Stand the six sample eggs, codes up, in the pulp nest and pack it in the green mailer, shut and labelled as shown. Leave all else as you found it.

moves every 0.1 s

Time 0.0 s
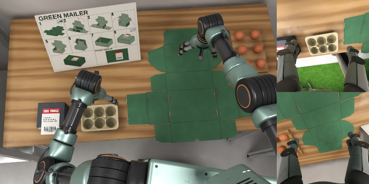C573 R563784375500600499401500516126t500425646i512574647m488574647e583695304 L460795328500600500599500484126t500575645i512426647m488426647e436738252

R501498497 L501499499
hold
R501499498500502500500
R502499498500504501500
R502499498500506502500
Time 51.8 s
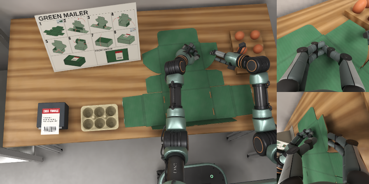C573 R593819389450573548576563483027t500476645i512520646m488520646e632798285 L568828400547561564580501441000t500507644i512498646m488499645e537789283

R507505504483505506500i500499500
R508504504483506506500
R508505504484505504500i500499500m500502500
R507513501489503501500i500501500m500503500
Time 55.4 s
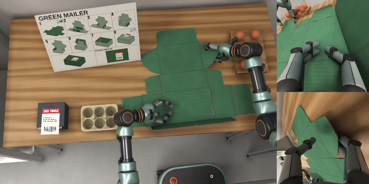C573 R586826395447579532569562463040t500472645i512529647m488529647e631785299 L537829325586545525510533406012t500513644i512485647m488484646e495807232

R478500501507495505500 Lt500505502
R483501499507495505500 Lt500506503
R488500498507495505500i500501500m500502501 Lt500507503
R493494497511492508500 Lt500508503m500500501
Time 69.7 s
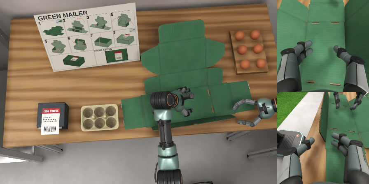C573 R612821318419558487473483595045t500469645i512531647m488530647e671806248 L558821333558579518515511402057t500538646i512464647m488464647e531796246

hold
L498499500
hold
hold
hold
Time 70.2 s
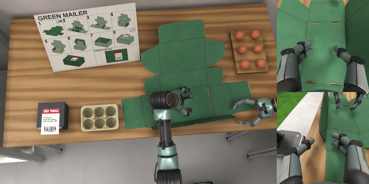C573 R612821318419558487473483595045t500469645i512531647m488531647e671806248 L558821333558579518515511402057t500538646i512464647m488464647e531796246

L499513499
L499525499
L499527498
R497501500 L499519498
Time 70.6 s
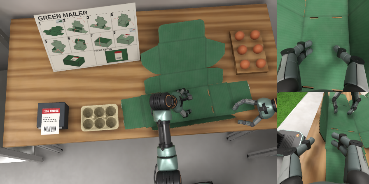C573 R612821318419558487473483595045t500469645i512531647m488531647e671806248 L557828333558579518515511402057t500538645i512464647m488464647e530798245

R484514506 L499513498
R470526515
R467523529
R474509539
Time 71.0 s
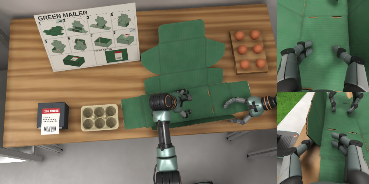C573 R603828323419557487473484595045t500469645i512531647m488531647e659808253 L558829333559579517515510402055t500536644i512464647m488465646e530797246

R480499534
R480496524501500500500 Lt500501502
R478496515503499499500 Lm500498501
R475495510504498498500
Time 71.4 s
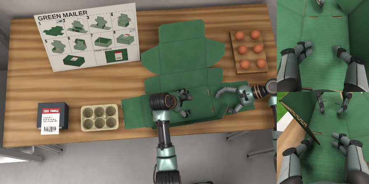C573 R595827334419558487472482594046t500467645i512531647m488531647e649802263 L558829333559579517515510402055t500537645i512464647m488465646e530797246

R472496505504495497500t500502501
R470497501505492496500
R471499499505490496500t500503501 Lt500502502m500498500
R473499496505488496500t500503500
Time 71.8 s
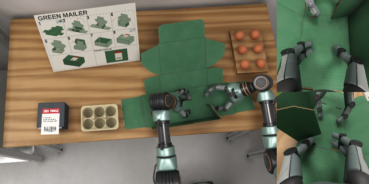C573 R583826335424562483461477589045t500468646i512531647m488531647e638799267 L557829333559579517515510402056t500537645i512464647m488464647e530797246

R477500493504489496500
R479499490504490497500 Lm500500499
R484500489503492497500 Lm500501500
R489500490502494498500t500499500 Lt500501501
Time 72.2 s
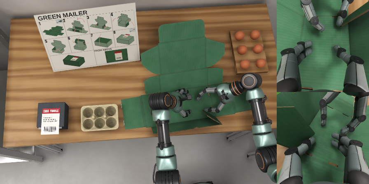C573 R576826332429567476449475582043t500470646i512531647m488531647e631797268 L557828333559579517515509402057t500537646i512464647m488463646e530797246

R494500494501497499500t500498499
R501499499500500499500
R514495510497506501500
R528490521495512503500t500497500 Lt500502500
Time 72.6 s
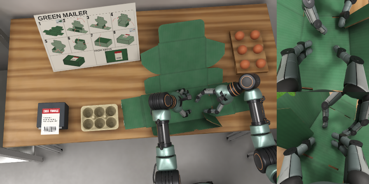C573 R574826330431568475446475580043t500470645i512531647m488531647e631797268 L557828333559579517515509402056t500537646i512464647m488464647e530797246

R536488526494516503500
R536488526494517503500
R531492519495516503500t500500501
R526497512495516504500
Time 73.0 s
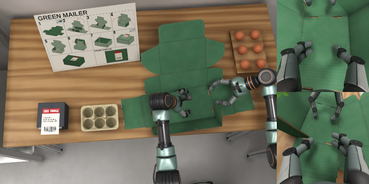C573 R590821341423563487469481593046t500468645i512531647m488531647e643796271 L557829333559579517516510402056t500537645i512464647m488464647e530797246

R522501507495516503500
R522501508495516503500 Lt500501501
R520502511495516502500
R518504514496515501500
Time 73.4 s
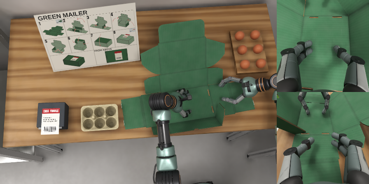C573 R599821345419559501491487599045t500468646i512531647m488531647e651799266 L557829333559579517516510402056t500537645i512464647m488464647e530797246

R517504516496515501500
R517506518496515500500
R511510525494519500500 Lt500501502
R503514533493522499500
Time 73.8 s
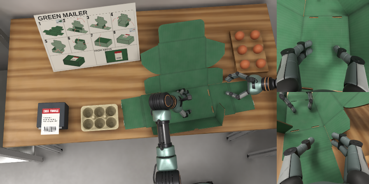C573 R606823352420559513510492599045t500468646i512531647m488531647e655799266 L557829333559579517516510402056t500537645i512464647m488464647e530797246

R491513530494520499500
R482508522496515499500
R474503509497508499500 Lt500502501
R472500497499500499500t500503500i500497500m500497500
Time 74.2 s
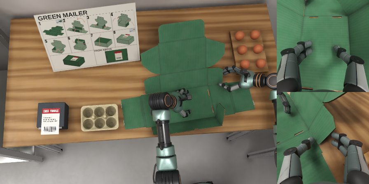C573 R600828363426561528536500593045t500468646i512531647m488531647e648798268 L557829333559579517515509402056t500537646i512464647m488464647e530797246

R481498485502494500500t500507498i500495499m500495499
R494495479504490501500t500504500i500496500m500497500
R500492477504488501500t500504499i500496499m500497499
R500491478504487501500t500510497i500491498m500492498
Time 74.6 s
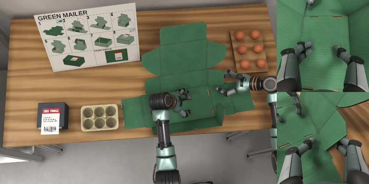C573 R596826356423560522524497597037t500473645i512529647m488527646e648801265 L557829333559579517515509402056t500537646i512464647m488464647e530797246

R496491480503489502500t500518493i500484495m500486496
R492492483501491502500t500522491i500479494m500483495
R486494485500493502500m500487496
R483495488500494501500t500512496i500484495m500489497
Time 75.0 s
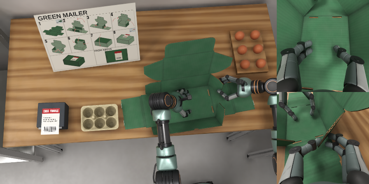C573 R594823349420558514513495599010t500489640i512520644m488513642e648803263 L557829333559579517515509402056t500537646i512464647m488464647e530797246

R484494490t500486506i500500502m500511505
Rt500483507i500498502 Lt500501501
Rt500483506
Rt500491502i500495500
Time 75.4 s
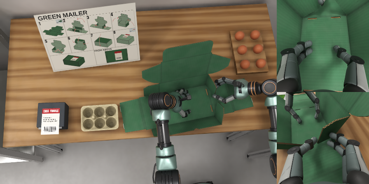C573 R590822346419557511510495599031t500474647i512525647m488520646e647804262 L557829333559579517515509402056t500537646i512464647m488464647e529797246

Rt500501499i500495500
Rt500505498i500495499
Ri500495499
R498501500t500503499
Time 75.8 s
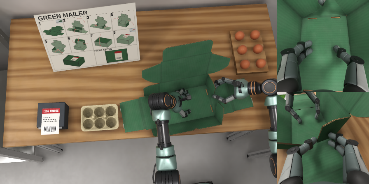C573 R590822346419557510509495599029t500476646i512522647m488521646e646803262 L557829333559579517515509402056t500537645i512464647m488464647e529797246

R489501498i500496499
R479501496i500496499 Lt500502501
R474503496
R474505499
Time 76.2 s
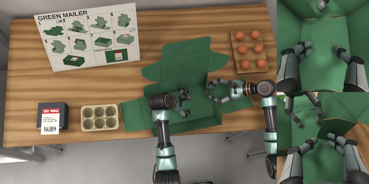C573 R583822345419557510509494599025t500478645i512519647m488521646e642804262 L557829333559579517515510402056t500537645i512464647m488464647e529797246

R477508502500501500500
R480506505501502500500i500501500 Lt500503501
R483505506500503500500
R488503505500504500500i500502500
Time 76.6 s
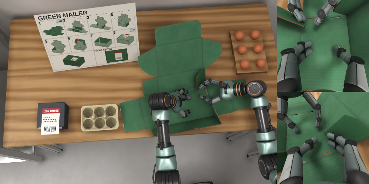C573 R575824346419557512510494599025t500477645i512518646m488521646e635804262 L557829333559579517515510402056t500537645i512464647m488464647e529797246

R503499501500500500500i500502500
R518495497500495500500i500502500
R528492495500492500500
R529493495500492500500
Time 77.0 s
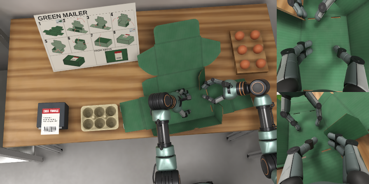C573 R580823345419558508506494600026t500477645i512521646m488521646e639803263 L557829333559579517515510402056t500537645i512464647m488464647e529797246

R529494498500493500500i500501500 Lm500499500
R530496501500494500500
R531496503500494500500
R528497504500495500500
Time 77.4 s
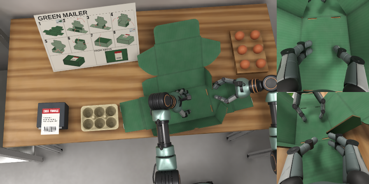C573 R592821345418558501497494600027t500477645i512521646m488521646e647800266 L557829333559579517515510402056t500537645i512464647m488464647e529797246

R517498503
hold
R500500500
hold
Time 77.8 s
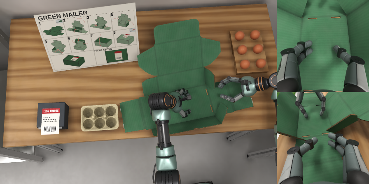C573 R597820345418557499495494600027t500477645i512521646m488521646e650798267 L557829333559579517515510402056t500537645i512464647m488464647e529797246

hold
R500501500
R500502500
R500502501
hold
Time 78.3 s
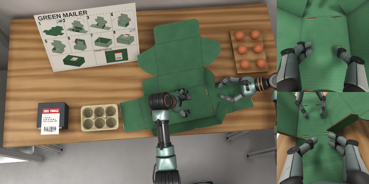C573 R597821345418558499495494600027t500477645i512521646m488521646e650798267 L557829333559579517515510402056t500537645i512464647m488464647e529797246

Lt500503502
hold
hold
R510500482502495501500t500493500i500507500m500507500
R520500463505490501500t500491500i500509500m500509500
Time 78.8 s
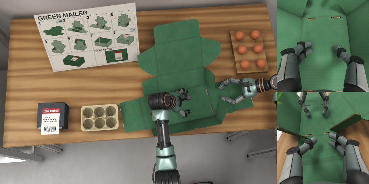C573 R599821341418557497491492599033t500474645i512524646m488524647e651799266 L557829333559579516515509402057t500537646i512464647m488464647e529797246

R526501452506488501500
R525499453506488501500
R525500452504487500500 Lt500503501
R522501457503487500500
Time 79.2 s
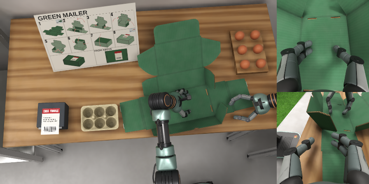C573 R610821321419558487474484595044t500469645i512530646m488530647e665806253 L557829333559579516515509402056t500537646i512464647m488464647e529797246

R506507477502491500500
R489514499
R479519512
R478517517 Lt500504501
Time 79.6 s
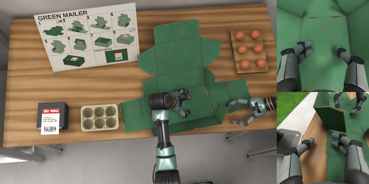C573 R606827320420557484469483593044t500468645i512530646m488530647e663808251 L557829333559579517515509402056t500537646i512464647m488464647e529797246

R478511528
R478502539
R478496534
R479493523
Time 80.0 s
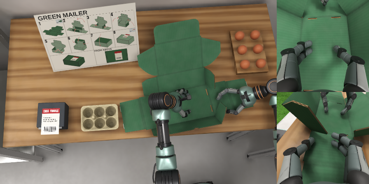C573 R597827333420557483468483593044t500468645i512530646m488530647e651802263 L557829333559579517515509402057t500538645i512464647m488464647e529797246

R479492512502500499500
R476492507504498498500
R473494503505495497500
R471496500505491497500 Lt500503501
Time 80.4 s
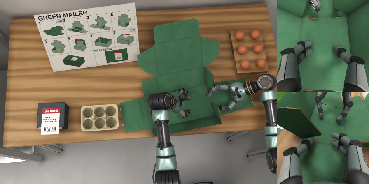C573 R587825335422561482463479591045t500468645i512530646m488530646e642800267 L557829333559579517515510402057t500537645i512464647m488464647e529797246

R472498497505489497500
R474500495505488496500
R477501492505489496500
R481501489504490497500 Lt500502501m500501500
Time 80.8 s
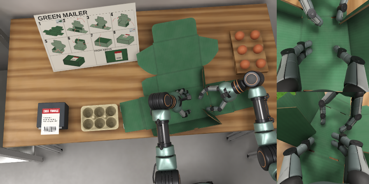C573 R576825333429566475448475582044t500468645i512530646m488530646e633796270 L557829333559579517515510402057t500537645i512464647m488464647e529797246

R485502488503492497500m500501500
R489502490502494498500
R494501494 Lt500502502
R501500500499500500500
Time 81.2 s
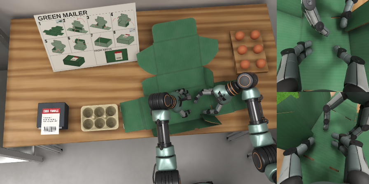C573 R573825329433568471442474577044t500469645i512530646m488531646e628796269 L557829333559579517515510402056t500537645i512464647m488464647e530797246

R514497513497506501500
R527493526495512502500
R535490533494516503500t500499501
R535490532494517503500
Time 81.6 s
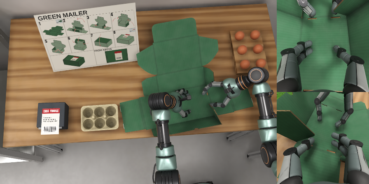C573 R583822339426564479456479587045t500468646i512530646m488531646e635793273 L557829333559579517515509402056t500537646i512464647m488464647e529797246

R531494524495517503500
R525499514495516503500
R523501509495516503500t500501499
R521501509495515503500
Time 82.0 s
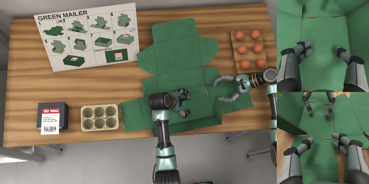C573 R592821345421560490475483595045t500468646i512530646m488531646e645794272 L557829333559579517515509402056t500537646i512464647m488464647e529797246

R521503512495516502500
R519505515495515501500
R518506516496515500500 Lt500503501
R516506518496516500500
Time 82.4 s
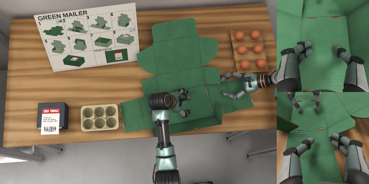C573 R602823352419559506500490600044t500469645i512530646m488531646e651796270 L557829333559579516515509402056t500537646i512464647m488464647e529797246

R510511525495519500500
R501515532493522499500
R491513530493520498500
R482507521495515498500
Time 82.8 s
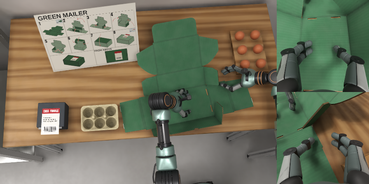C573 R602828363423561521525499597044t500469645i512530646m488531646e649794271 L557829333559579517515509402056t500537645i512464647m488464647e529797246

R474503507 Lt500502501
R471501495500501500500t500503500i500497500m500497500 Lm500499500
R481498485502494501500t500506499i500495499m500495499
R494496479503489501500t500502500i500497500m500497500
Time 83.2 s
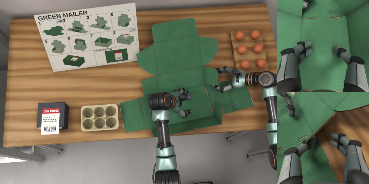C573 R592828361424561521526499597038t500472645i512527646m488528646e644797270 L557829333559579517515509402056t500537645i512464647m488464647e529797246

R502492478504487501500t500501500i500499500
R503491480504488502500t500508498i500494499m500494499
R502494488503492501500t500502500i500498500m500497500
Rt500507499i500495499m500494499
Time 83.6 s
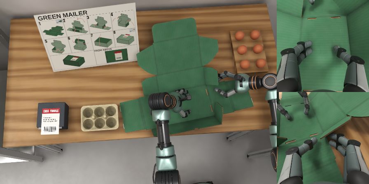C573 R593825354420559514513494599030t500477644i512524646m488524646e646799267 L557829333559579517515510402056t500537645i512464647m488464647e529797246

Rt500514496i500488497m500488497
Rt500502500i500498500m500498500
Rt500493502i500504501m500504501
Ri500507502m500507502
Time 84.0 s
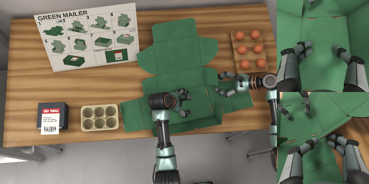C573 R593825354420559513512494599026t500478644i512522645m488522646e646799268 L557829333559579517515510402056t500537645i512464647m488464647e529797246

Rt500494502
R499499500
hold
hold
hold
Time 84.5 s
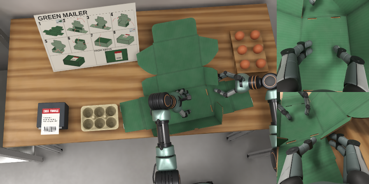C573 R593825354420559513512494599032t500475646i512524646m488524646e646799268 L557829333559579517515510402056t500537645i512464647m488464647e529797246

R497497494500497501500t500503499i500499500m500499500
R493494488500495502500t500512496i500493498m500492498
R487493485500494502500t500503499i500499500m500499500
R483495487500495501500t500510497i500492498m500492498
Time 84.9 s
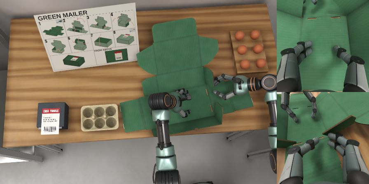C573 R590823350419557509507494600021t500482643i512521645m488520645e645800266 L557829333559579517515510402056t500537645i512464647m488464647e529797246

R479497489500497500500t500515494i500487496m500487496
R476500492t500514495i500488497m500488497
R475503495t500490504i500506503m500506503
R475505499i500512505m500511504
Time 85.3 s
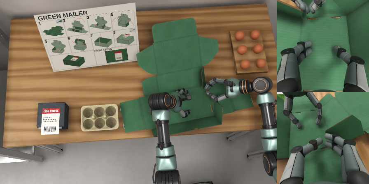C573 R579823346418557507504494600010t500487643i512515645m488514645e640802265 L557829333559579517515510402056t500537645i512464647m488464647e529797246

R478507502i500514504
R480506504500502500500i500510502
R484506505500504500500 Lt500503501
R489504504i500499500
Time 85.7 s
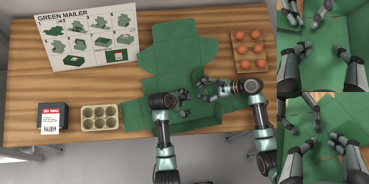C573 R572825348419557510508494600028t500478646i512526648m488520646e634801265 L557829333559579517515510402056t500537645i512464647m488464646e529797246

R503499501500499500500i500496499
R518494498500495500500m500503500
R528491497500492500500i500497499
R529492497500492500500
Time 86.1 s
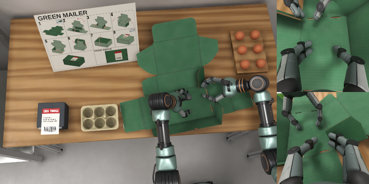C573 R579822347418557503500494600027t500477646i512522647m488522646e637800266 L557829333559579517515510402056t500537645i512464647m488464646e529797246

R529494499500493500500 Lt500503502
R529496502499494500500m500499500
R530496505499495500500
R528497505500495500500
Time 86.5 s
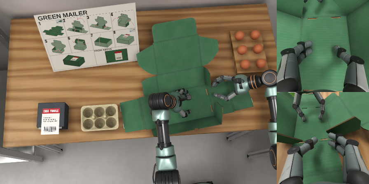C573 R590821347418557497493495600027t500477646i512522647m488522646e644796270 L557829333559579517515510402056t500537646i512464647m488464647e529797246

R519498503
Lt500502501
hold
hold
hold
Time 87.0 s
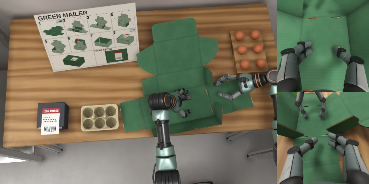C573 R595820348418557495490494599027t500477646i512522647m488522646e647794272 L557829333559579517515509402056t500537646i512464647m488464647e529797246

R510501501490507496500t500498500i500501500m500501500
R520500501480514492500
R526499501476517490500t500499500
R525500501476518490500m500501500
